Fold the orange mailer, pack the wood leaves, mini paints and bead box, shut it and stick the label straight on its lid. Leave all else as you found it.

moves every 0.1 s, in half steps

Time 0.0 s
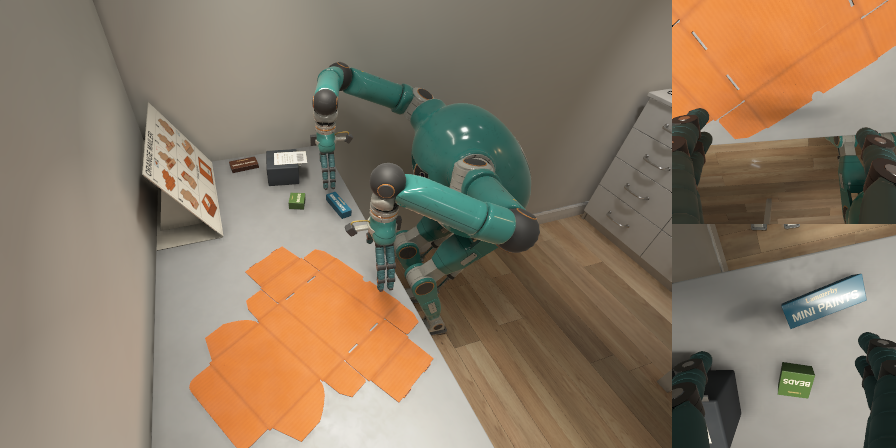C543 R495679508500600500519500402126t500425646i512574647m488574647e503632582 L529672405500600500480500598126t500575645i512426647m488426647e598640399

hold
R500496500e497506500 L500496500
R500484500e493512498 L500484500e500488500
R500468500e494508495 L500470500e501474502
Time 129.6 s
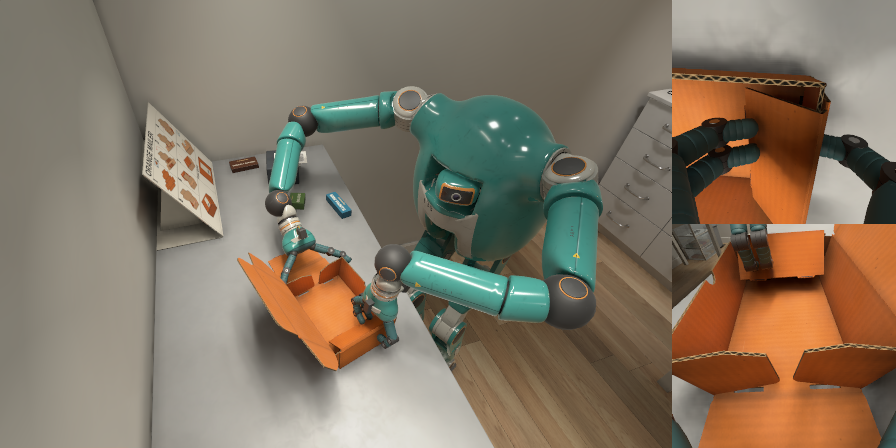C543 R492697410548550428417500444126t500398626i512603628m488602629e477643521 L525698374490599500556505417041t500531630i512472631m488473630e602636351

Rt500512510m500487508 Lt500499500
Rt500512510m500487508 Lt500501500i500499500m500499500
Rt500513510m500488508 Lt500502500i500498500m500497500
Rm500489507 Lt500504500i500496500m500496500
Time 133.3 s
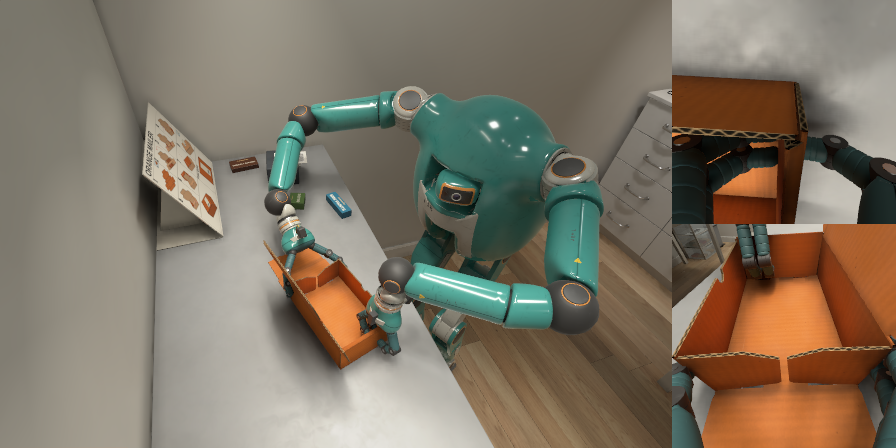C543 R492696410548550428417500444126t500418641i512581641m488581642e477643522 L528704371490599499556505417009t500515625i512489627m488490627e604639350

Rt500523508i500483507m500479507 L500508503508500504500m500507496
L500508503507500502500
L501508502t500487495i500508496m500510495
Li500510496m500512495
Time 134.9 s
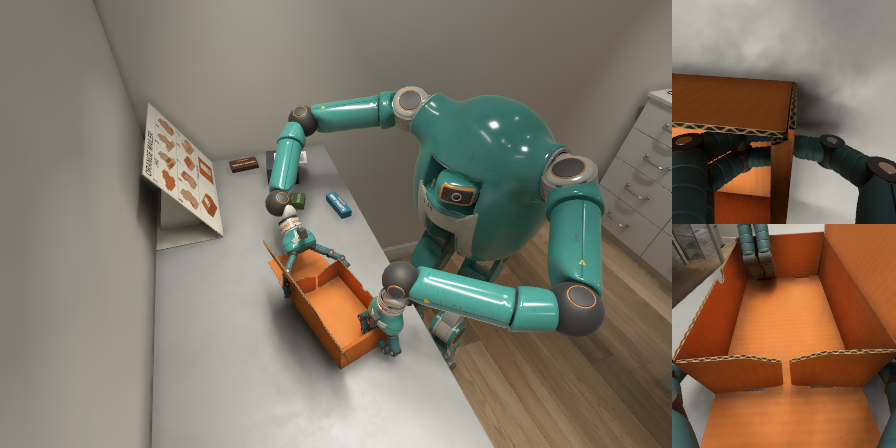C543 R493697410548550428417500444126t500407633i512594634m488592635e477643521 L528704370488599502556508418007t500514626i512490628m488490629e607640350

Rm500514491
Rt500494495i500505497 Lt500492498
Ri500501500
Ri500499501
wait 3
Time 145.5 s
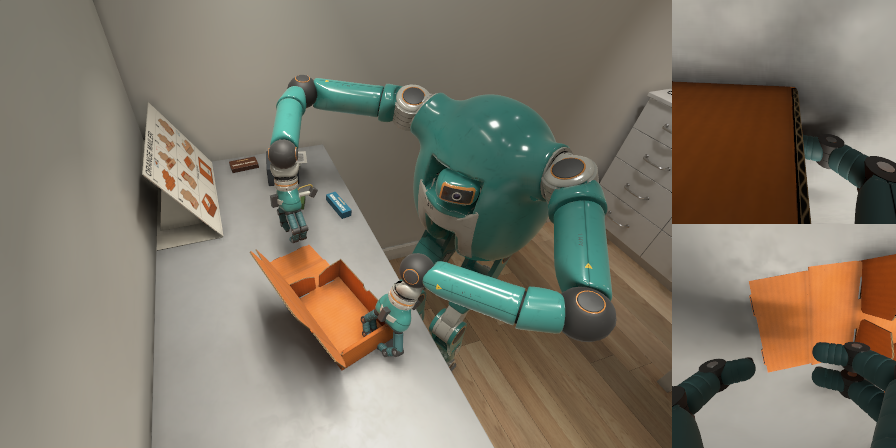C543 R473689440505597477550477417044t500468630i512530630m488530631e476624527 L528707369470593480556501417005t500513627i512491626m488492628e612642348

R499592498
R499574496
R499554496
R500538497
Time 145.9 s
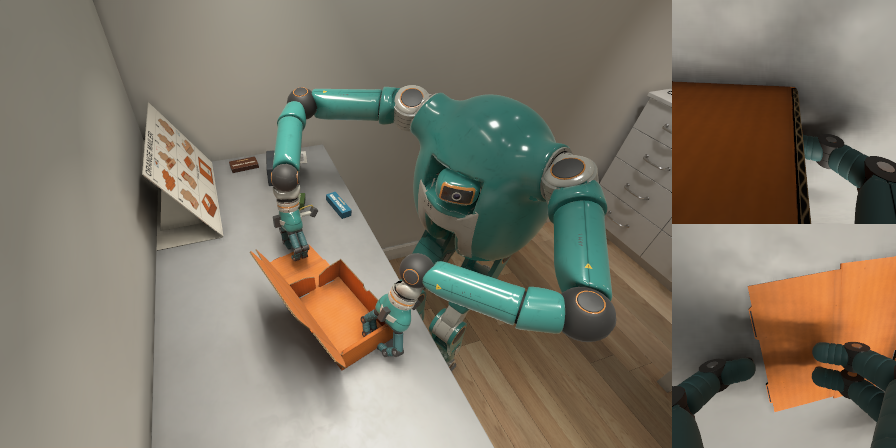C543 R473705440506597477550477417044t500468630i512530630m488530631e476632526 L528707369470593480556501417005t500513627i512491626m488492628e612642348

R500520497
R500510497
hold
hold
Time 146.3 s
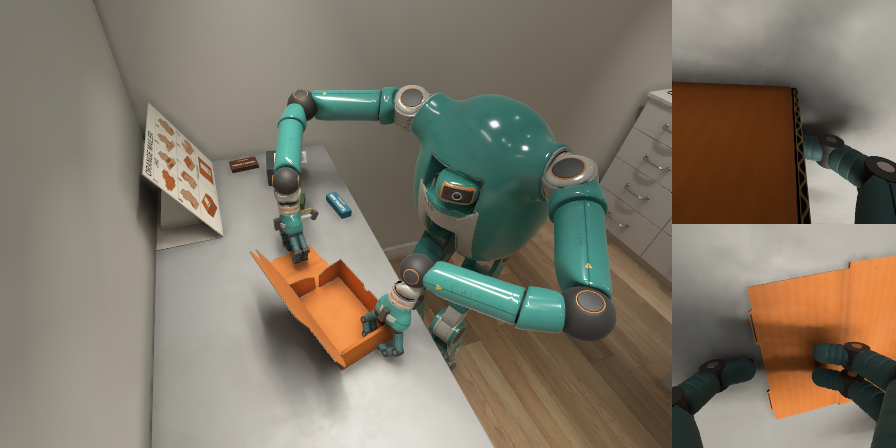C543 R473706440505597477550478417044t500469628i512530630m488530631e476633525 L528707369470593480556501417005t500513627i512491626m488492628e612642349

R504506492t500499502
R510504483
R513502480
R508502487
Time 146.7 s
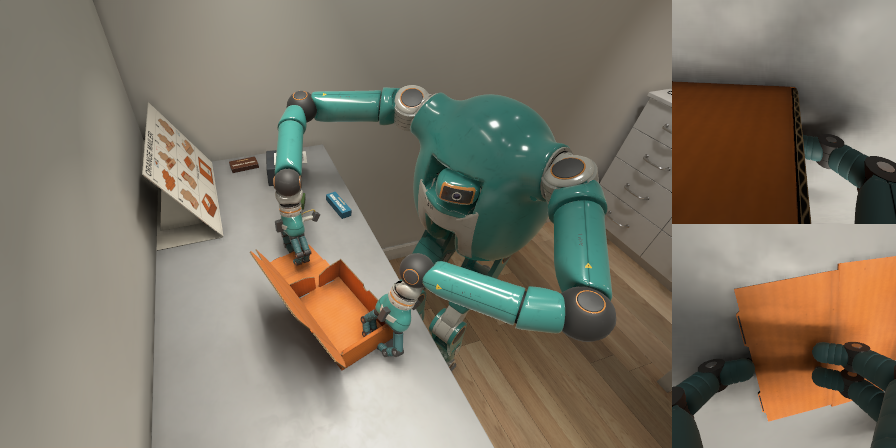C543 R475706438505597477550478416046t500467629i512530630m488530631e476633523 L528707369470593480556501417005t500513627i512491626m488492628e612642348

R504504489499498498500
R504504489t500502501
R506504488t500503501
R506506488
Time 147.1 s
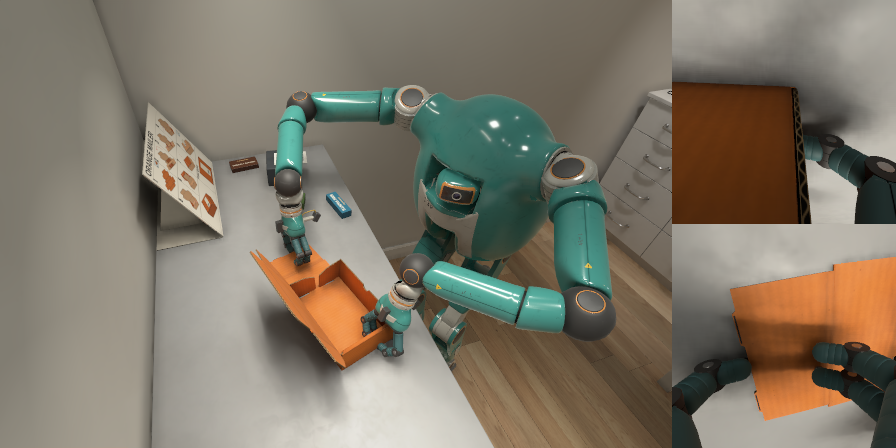C543 R475706437505597478551479417048t500465630i512530630m488530631e476633523 L528707369470593480556501417005t500513627i512491626m488492628e612642348

R506506488t500505500
R508504487t500507500
R508502487
R508498487t500509499
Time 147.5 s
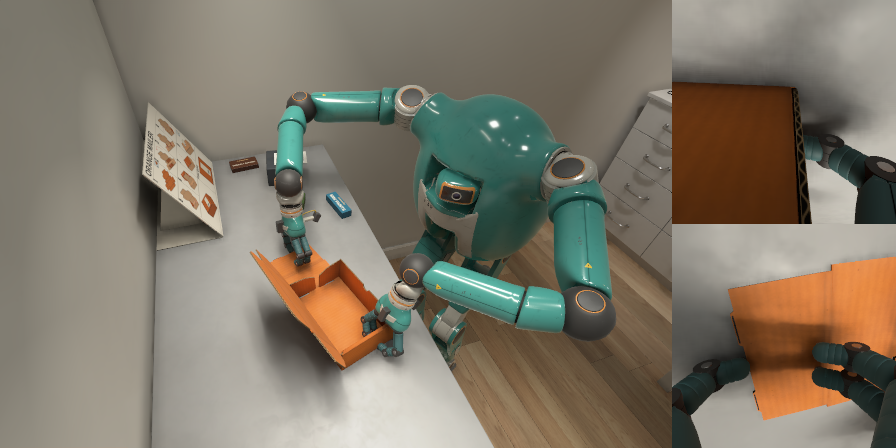C543 R475706437504597478551479416049t500464631i512530630m488530631e476633522 L528707369470593480556501417005t500513627i512491626m488492628e612642348

R508496487
R509494486t500511498
R508492484t500512497
R508490484t500513496
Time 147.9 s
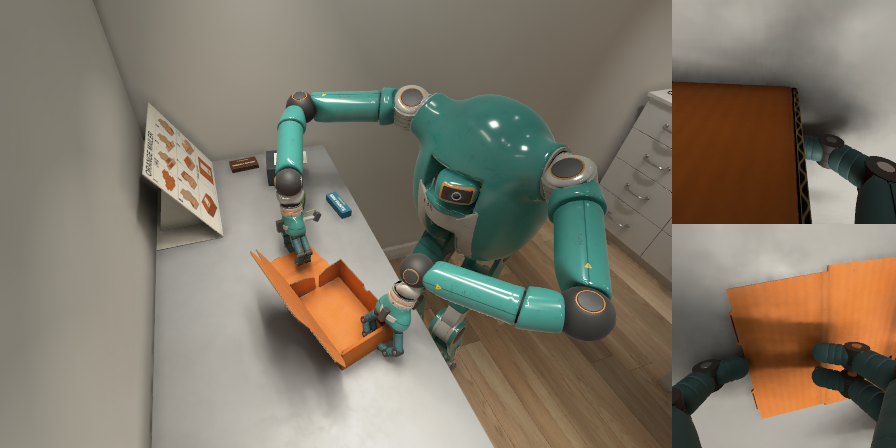C543 R475705437505597478551479417050t500463632i512530630m488530631e476633522 L528707369470593480556500417005t500513627i512491626m488492628e612642348

R509488486t500514495
R509488486t500515494 L503528500
R510490483t500516494
R511490482t500516494
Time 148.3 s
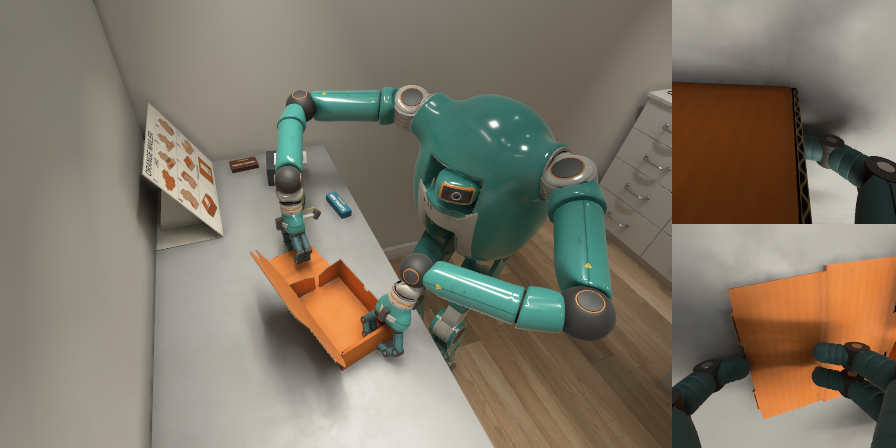C543 R475703437504597478551479416049t500464631i512530630m488530631e476632522 L528707369470593480557500418005t500513627i512491626m488492628e612642348

R512490483t500516494
R512490483t500517494
R512492483
R513492480t500516495
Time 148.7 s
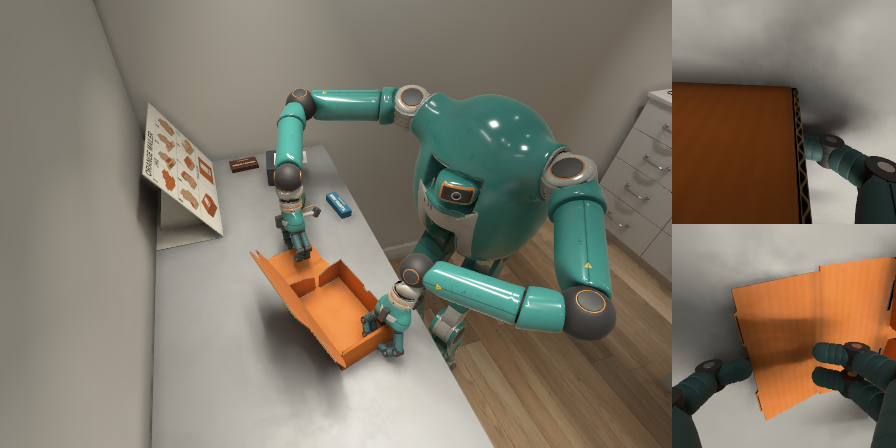C543 R475701436504597478551479416046t500466630i512530630m488530631e476631522 L528707369470593480557500418005t500513627i512491626m488492628e612642348

R513492480t500516496
R513490480t500516496
R513490480
R513492480
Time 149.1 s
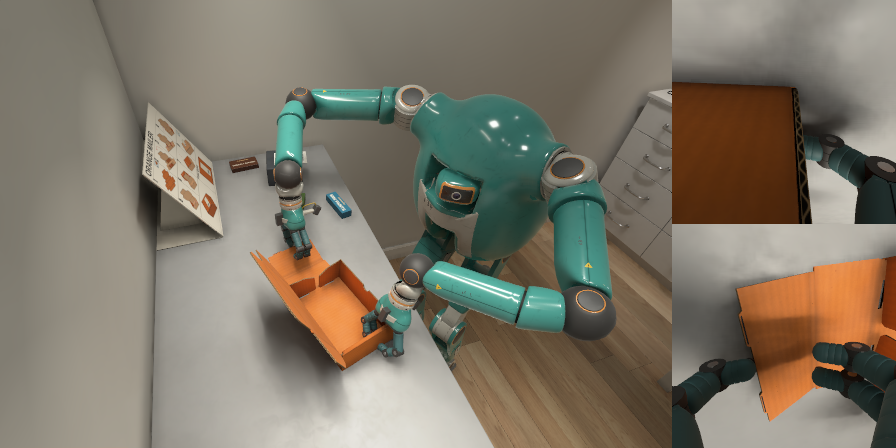C543 R475698436504597478551479416043t500469629i512530630m488530631e476630522 L528707369470593480557500418005t500513627i512491626m488492628e612642348

R514492479t500514497
R514492479t500512498
R514494479t500510500
R513496478t500506502
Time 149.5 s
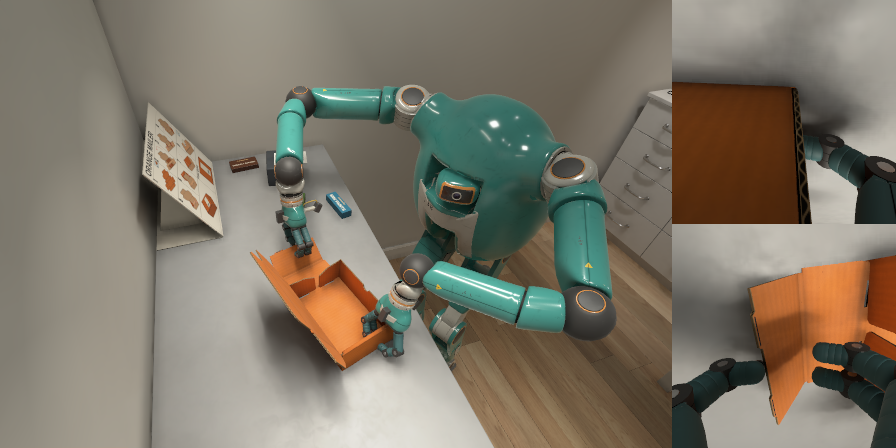C543 R477695435505597477551478417035t500478625i512530630m488530631e476629521 L528707369470593480557500418005t500513627i512491626m488492628e612642348

R513500480t500502504
Rt500498505
Rt500495506
Rt500493507
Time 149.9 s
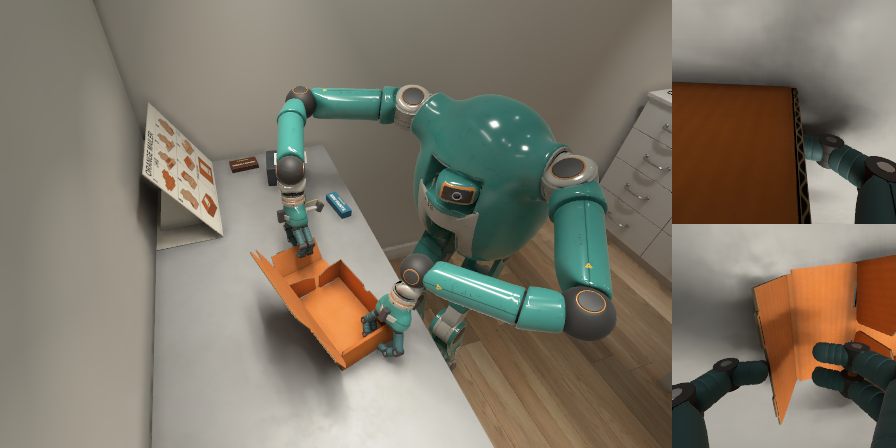C543 R478693433505597477551478417035t500478625i512530630m488530631e475628520 L528707369470593480557500418005t500513627i512491626m488492628e612642348

Rt500493507
Rt500494506
Rt500496504
hold
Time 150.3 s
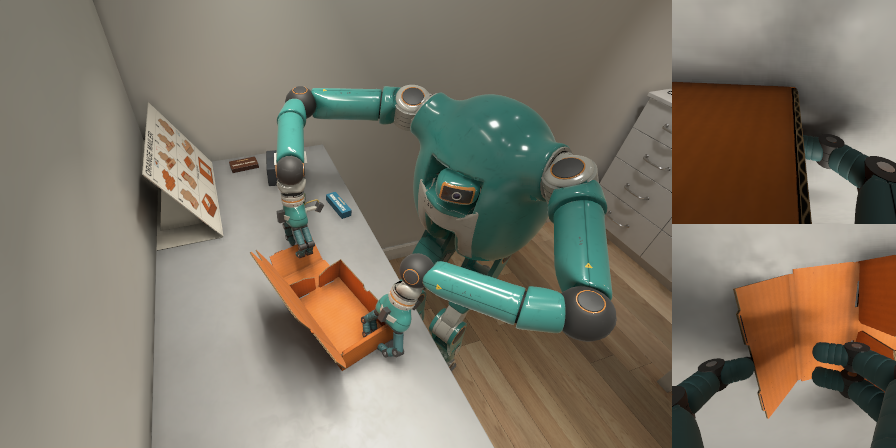C543 R477694433505597478551478417047t500466631i512530630m488530631e475628520 L528707369470593480557500418005t500513627i512491626m488492628e612642348

Rt500503501
R494500505t500505500
R484498519494500495500t500507499
R477508530490500493500
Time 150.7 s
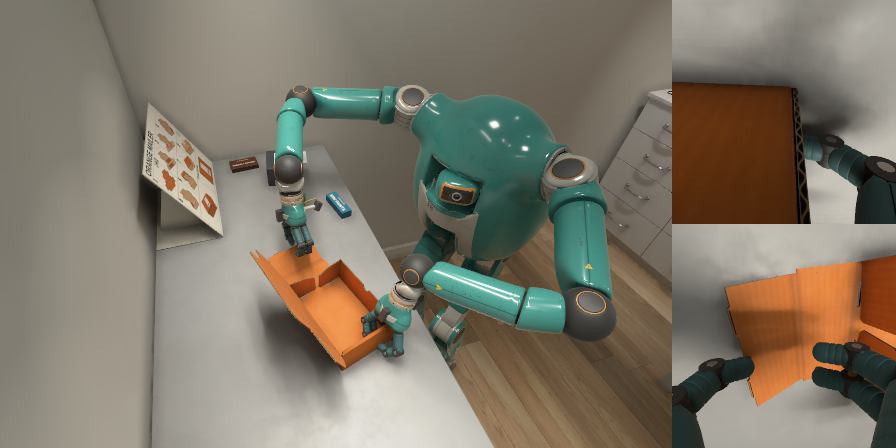C543 R476694435506597476551476417045t500468632i512530630m488530631e476628523 L528707369470593480557501418005t500513627i512491626m488492628e612642348

R479532531488500491500t500501498
R484550522488500491500t500499498
R495556506488500491500
R510542483490500493500
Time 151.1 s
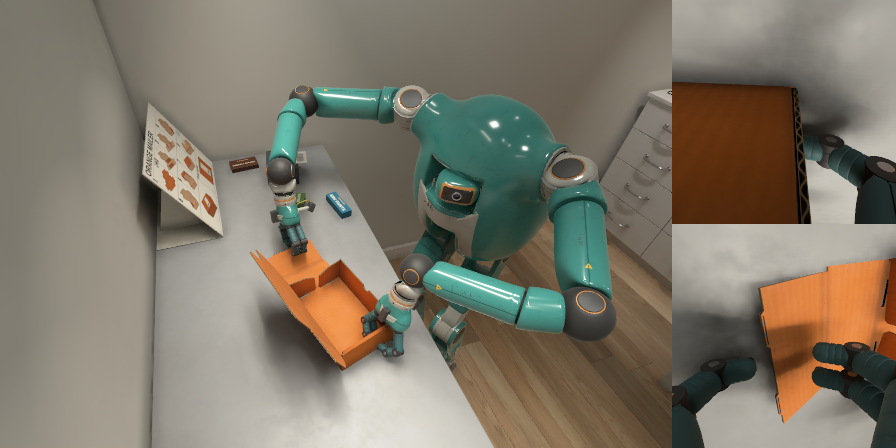C543 R473702440512594467549466420044t500469630i512530630m488530631e477633531 L528707369470593480557501418005t500513627i512491626m488492628e612642348

R527518457492500493500
R537498439490500493500
R545490433484500489500e497514470
R542478443484500489500e497506480
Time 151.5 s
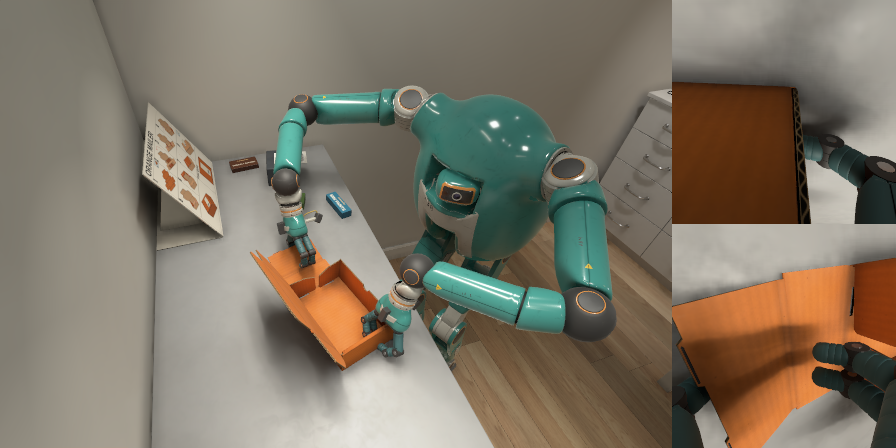C543 R481703428518590460547456423044t500468629i512530630m488530631e476637525 L528707369470593480557501418005t500513627i512491626m488492628e612642348

R532464463491500494500e498494487
R531456471497498500500e497484482
R533448470504498505500
R541442464510498507500t500503500
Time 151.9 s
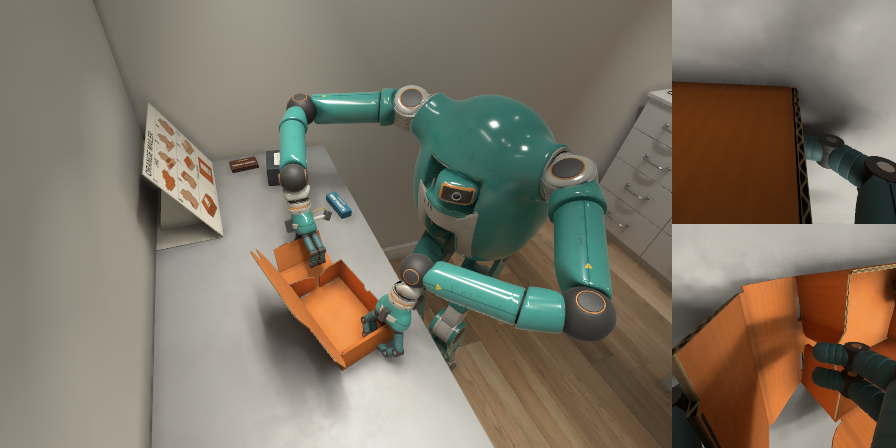C543 R488693422518588457547454425046t500466630i512530630m488530631e476634521 L528707369470593480556500417005t500513627i512491626m488492628e612642348

R549432453514498509500
R557434437516498511500t500503500
R566454425513498510500t500503499
R562486426512498509500e517482394
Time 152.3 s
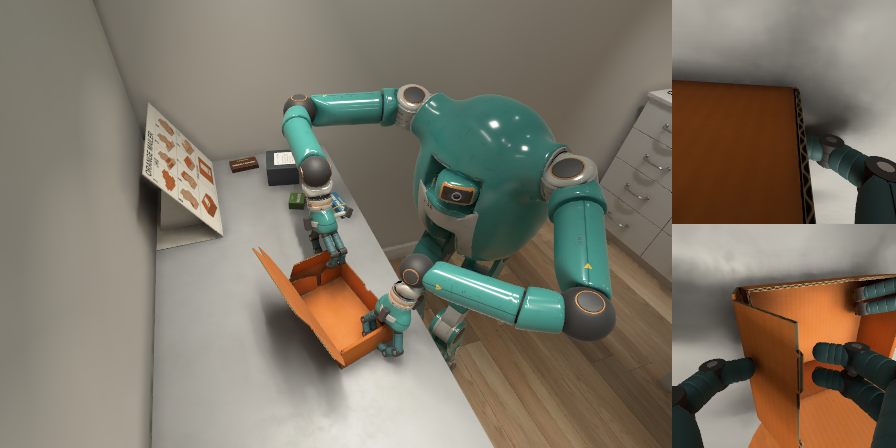C543 R501680410512593466551465422044t500468630i512530630m488530631e476627502 L528707369470593480556501417005t500513627i512491625m488492628e612642348

R546516438512498509500e521494409
R533538450513500508500e524508422
R524554459513500508500e524516429
R515556471514500509500
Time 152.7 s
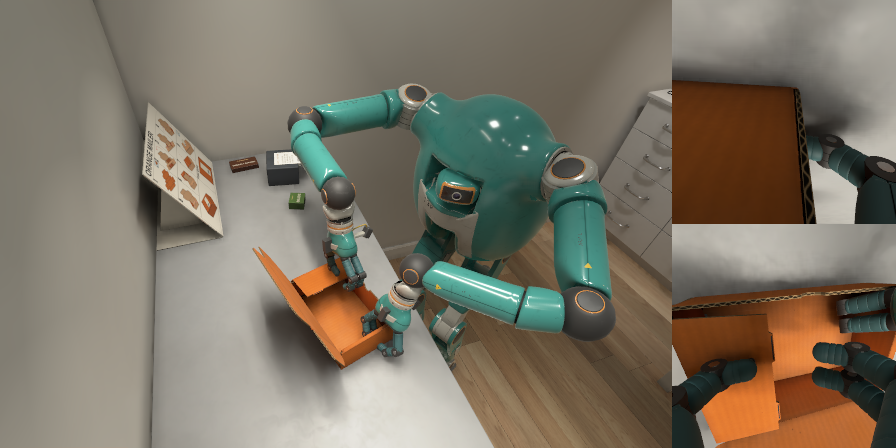C543 R509686399506597476554476419043t500470629i512530630m488530631e482627484 L528707369470593480556500417005t500513627i512491625m488492628e612642349

R505552486516500511500t500500501
R498540497512500509500
R496522501t500499501
hold
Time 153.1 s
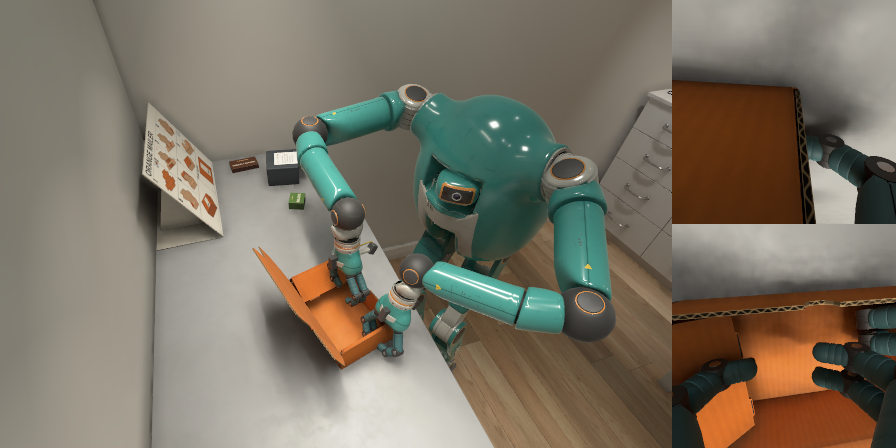C543 R510694397500599484555487417043t500470629i512530630m488530631e485630477 L528707369470593480556500417005t500513627i512491625m488492628e612642348

hold
Rt500498500
R497498502
R484462519
